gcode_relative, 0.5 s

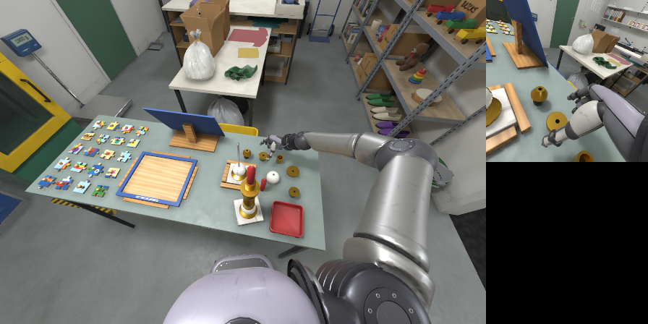R 571 -148 72, -10 49 -86, 98 20 0, 53, tips 13 -5 105, 12 84 105, 5 36 61, -8 34 54. Base. Head -5 57. Camera 121 -9 680, 55 -5 -84, -9 -100 0

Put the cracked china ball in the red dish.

G91 G1 X-26.3 Y47.1 Z10.9 A-0.3 B0.0 C17.5 S52.7
